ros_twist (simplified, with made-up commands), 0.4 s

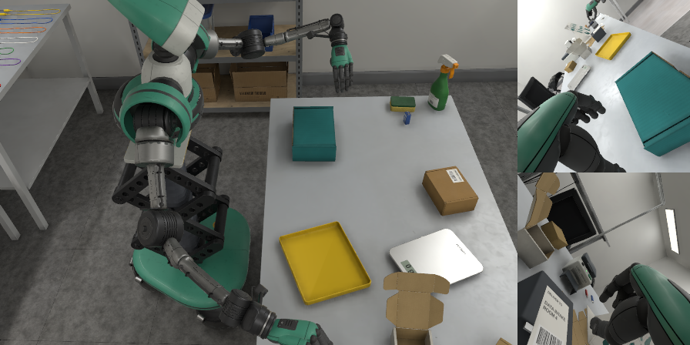R 494 -778 912, 48 -48 -74, 85 5 52, 14, tips 15 27 124, 15 67 125, 6 44 75, -10 40 66, -21 39 60. L 598 277 925, 9 -17 -98, -1 99 -17, 84, tips 15 3 125, 21 -96 126, 4 -96 125, -13 -96 122, -27 -96 107. Base. Camera 440 -1217 1917, -8 71 -70, 100 5 -6

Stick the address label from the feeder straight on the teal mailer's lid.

right_twist: {linear: {x: -0.027, y: 0.002, z: -0.039}, angular: {x: 0.00, y: 0.00, z: -0.02}}
right_gripper: {position: 0.014}
right_thumb: {thumb_x: 0.000, thumb_y: 0.000, thumb_z: 0.000}
right_index: {index_x: 0.000, index_y: 0.000, index_z: 0.000}
right_middle: {middle_x: 0.000, middle_y: 0.000, middle_z: 0.000}
right_ring: {ring_x: 0.000, ring_y: 0.000, ring_z: 0.000}
right_little: {little_x: 0.000, little_y: 0.000, little_z: 0.000}
left_twist: {linear: {x: 0.000, y: 0.000, z: 0.000}, angular: {x: 0.00, y: 0.00, z: 0.00}}
left_gripper: {position: 0.084}
left_thumb: {thumb_x: 0.000, thumb_y: 0.000, thumb_z: 0.000}
left_index: {index_x: 0.000, index_y: 0.000, index_z: 0.000}
left_middle: {middle_x: 0.000, middle_y: 0.000, middle_z: 0.000}
left_ring: {ring_x: 0.000, ring_y: 0.000, ring_z: 0.000}
left_little: {little_x: 0.000, little_y: 0.000, little_z: 0.000}
cmd_vel: {linear: {x: 0.000, y: 0.000}, angular: {z: 0.000}}
